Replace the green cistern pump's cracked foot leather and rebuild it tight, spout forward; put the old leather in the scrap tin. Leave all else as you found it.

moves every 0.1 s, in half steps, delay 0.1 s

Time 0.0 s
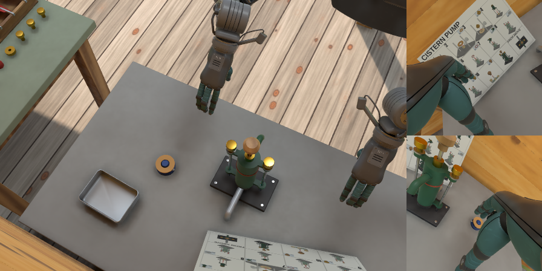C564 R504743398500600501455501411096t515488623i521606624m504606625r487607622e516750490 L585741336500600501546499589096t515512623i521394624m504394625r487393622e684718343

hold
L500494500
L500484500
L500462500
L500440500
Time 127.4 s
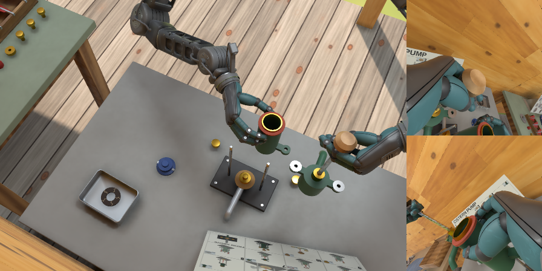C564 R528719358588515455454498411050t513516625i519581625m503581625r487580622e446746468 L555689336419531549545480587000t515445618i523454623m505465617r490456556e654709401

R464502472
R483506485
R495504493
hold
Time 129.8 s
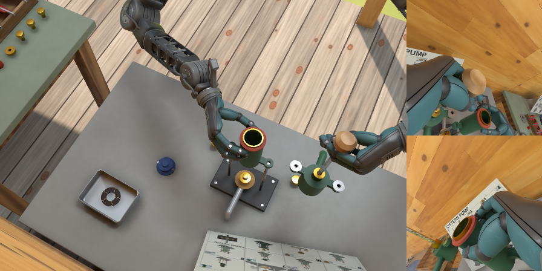C564 R521724353588515455455500411050t514516625i520581625m503581625r486580622e443744468 L555689336419531549545480587000t515445618i522454623m505465617r490456556e654709401

R499514496
R500534498
R500550498
R500568498
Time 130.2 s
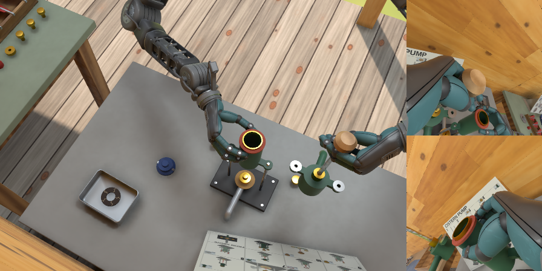C564 R521729353588515455455500411050t514516625i520581625m503581625r486580622e444746470 L555689336419531549545480587000t515445618i522454623m505465617r490456556e654709401

R499576496e514520520
R499582496e516520519
R499580496e517518517
R502572498e517516515
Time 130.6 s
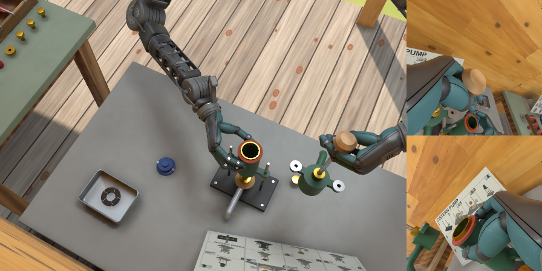C564 R521746353588514455455500411050t514516625i520581625m503581625r486580622e448751474 L555689336419531549545480587000t515445618i522454623m505465617r490456556e654709401

R500558498
R499548496
R499542496
R500532498
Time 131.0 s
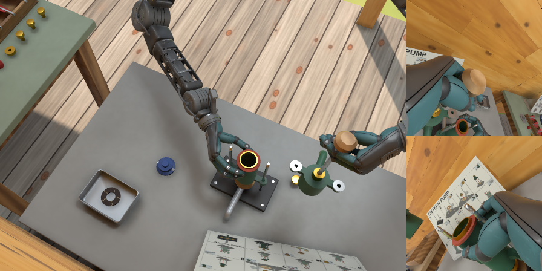C564 R521759353588514455455500411050t514516625i520581625m503581625r486580622e451753476 L555689336419531549545480587000t515445618i522454623m505465617r490456556e654709401

R500524498
R499518496
R499512496
R499504496
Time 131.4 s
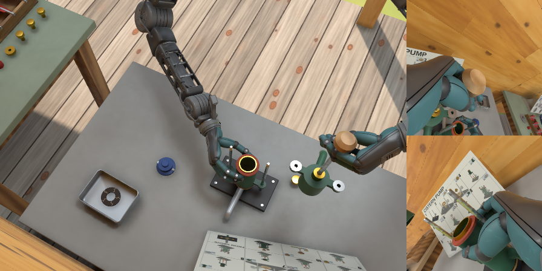C564 R521765353588514455455500411050t514516625i520581625m503581625r486580622e452754477 L555689336419531549545480587000t515445618i522454623m505465617r490456556e654709401

hold
hold
R500504498
R500508498t504549480r501492499
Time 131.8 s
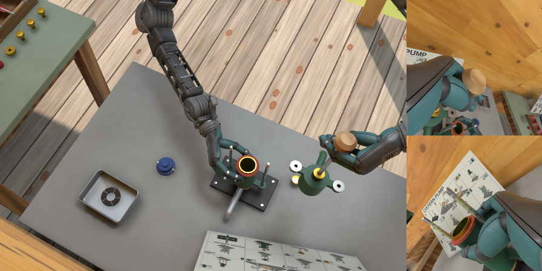C564 R521765353588514455455499411050t516515625i520581625m503581625r486579622e452754477 L555689336419531549545480587000t515445618i522454623m505465617r490456556e654709401

hold
hold
R500506500 L500496498
R500506502500500502500 L496496501t514472480
L491496504
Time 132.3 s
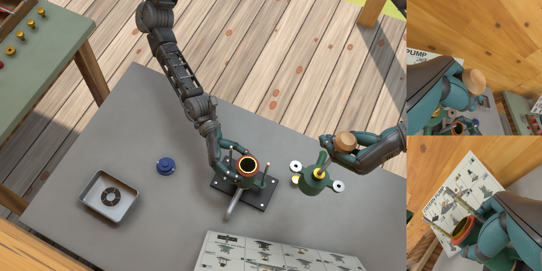C564 R521765353588514455455499411050t516515625i521581625m504581625r487579622e452754477 L555689336419531549545480587000t515445618i522454623m505465617r490456556e654709401

R500508502498500500500 L485496509
L478496512t514472479
L471496518
R498506500t502549480m501484496 L460496524
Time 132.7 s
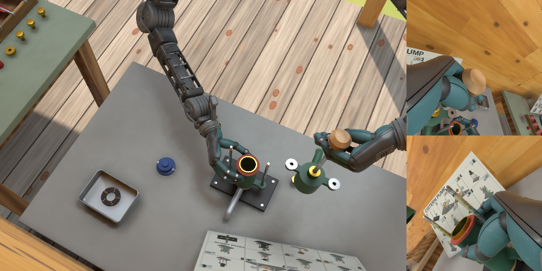C564 R521765353588513455455497411050t517515625i521581625m504581625r487579622e453755477 L551689338419531549545480587000t515445618i522454623m505465617r490456556e653709400

L453496529
L444498535500502500500
L438496536
L434496539
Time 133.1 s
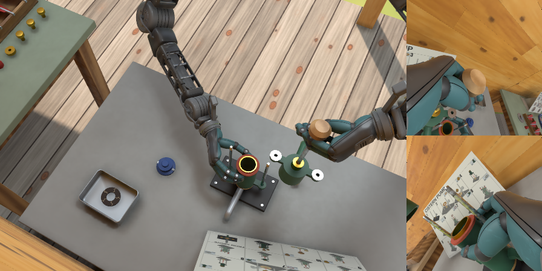C564 R521765353588513455455497411050t516515625i521581625m504581625r487579622e453755477 L541689345419531550546480587000t515445618i522454623m505465617r490456556e650710398

L436496539498502498500
L442498535
Rt501549480 L447498530
L456502527e486498490
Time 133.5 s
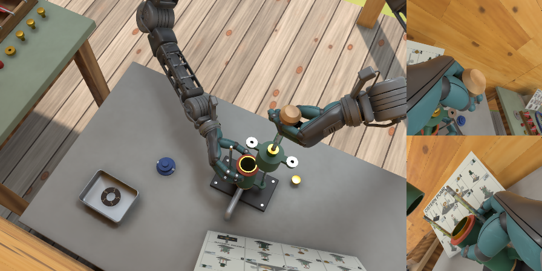C564 R521765353588513455455497411050t516515625i521581625m504581625r487579622e453755477 L528689353420532551547480586000t515445618i522454623m505465617r490456556e645711395

L465506521e488498492
L474518515e493504497
L482528512
L489536506
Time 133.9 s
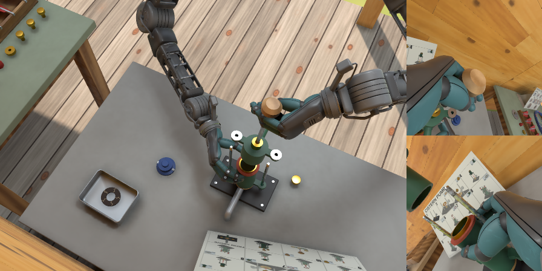C564 R521765353588513455455497411050t516515625i521581625m504581625r487579622e453755477 L521692357420532551546480586000t515445618i522454623m505465617r490456556e643712395

L494538503
L498536500
L500534500
L502524498
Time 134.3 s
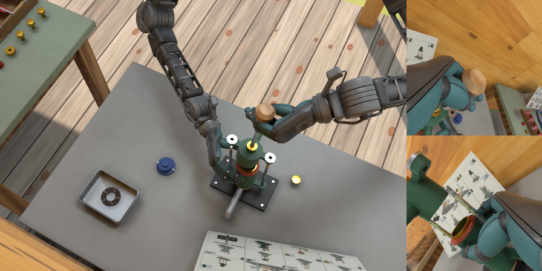C564 R521765353588513455455497411050t516515625i521581625m504581625r487579622e453755477 L520700358420532551547480586000t515445618i522454623m505465617r490456556e644716397

Rt500549480i500470493 L502514498
L502504498
hold
hold
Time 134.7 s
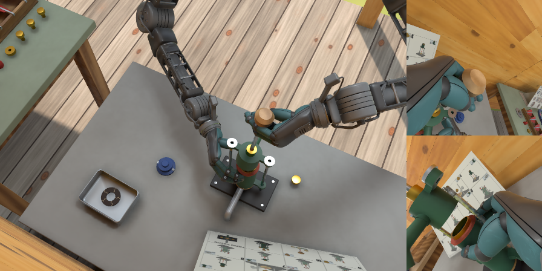C564 R521765353588513455455497411050t516515625i521581626m504581625r487579622e453755477 L520704358420532551546480586000t515445618i522454623m505465617r490456556e644717397

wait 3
L500496500
hold
hold
L500500500498502500500
L500504500
L500506500
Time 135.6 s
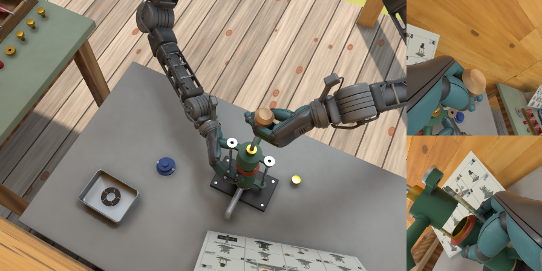C564 R521765353588513455455498411050t516515625i521581626m504581625r487579622e452755477 L520704358420531551547480586000t515445618i522454623m505465617r490456556e644717398

L500506500
L502506500500500498500
L502506500
L500504500
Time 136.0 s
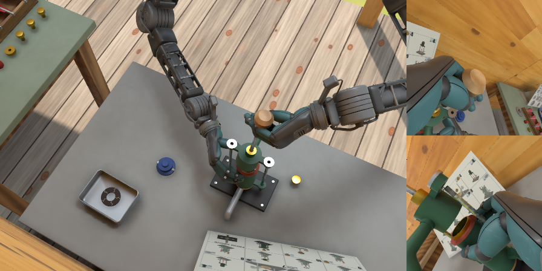C564 R521765353588513455455498411050t516515625i521581626m504581625r487579622e452755477 L520706359420532551547480586000t515445618i522454623m505465617r490456556e644718398

L500504498
hold
hold
hold
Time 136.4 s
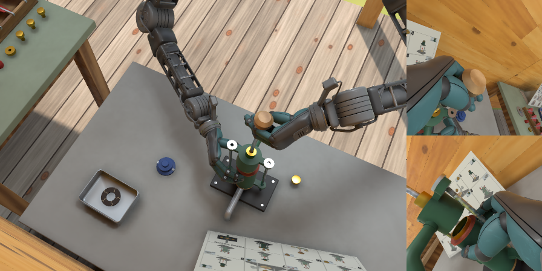C564 R521765353588513455455498411050t516515625i521581626m504581625r487579622e452755477 L520707358420532551547480586000t515445618i522454623m505465617r490456556e644718398

Rt499549480r500492498 L500502500
R498506500 L502506500
L502510500
L502510500
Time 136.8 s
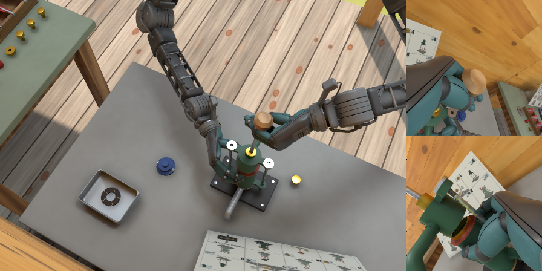C564 R521765353588513455455498411050t515515625i521581626m504581625r487579621e452755477 L520708359420531551547480586000t515445618i522454623m505465617r490456556e645719399

L500510500
L498510498
L493506497
L491502496
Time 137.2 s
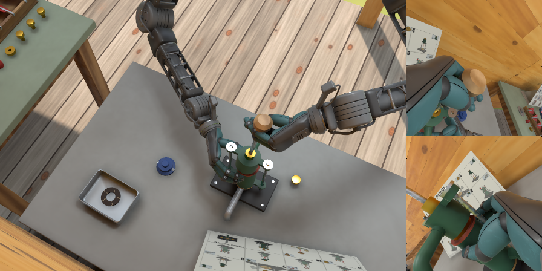C564 R521765353589513455455498411050t515515625i521581626m504581625r487579621e452754477 L519711358420531551547480586000t515445618i522454623m505465617r490456556e644720399

L489500496
L487500496
L487502496
L487502496
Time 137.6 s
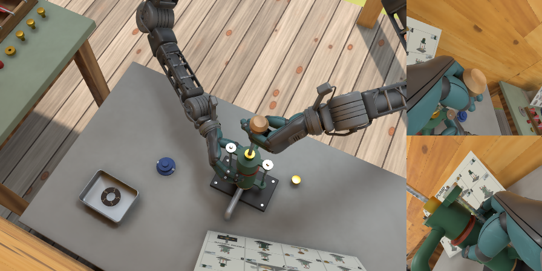C564 R521765353589513455455498411050t515515625i521581626m504581625r487579621e452754477 L517711357420532551547480586000t515445618i522454623m505465617r490457555e642720398

L489506498r499500501
L492512500
L496518501
L498524500499500504500
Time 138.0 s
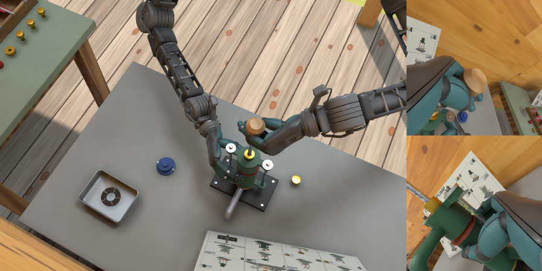C564 R521765353589513455455498411050t515515625i521581626m504581625r487579621e452754477 L516713357420533551547480586000t515445618i522454623m505465616r490456556e641720398

L498538500493500505500
L498554500489502508500
L500572502487502508500
L499574504489500508500t506473480i495516491m499504496e509532527
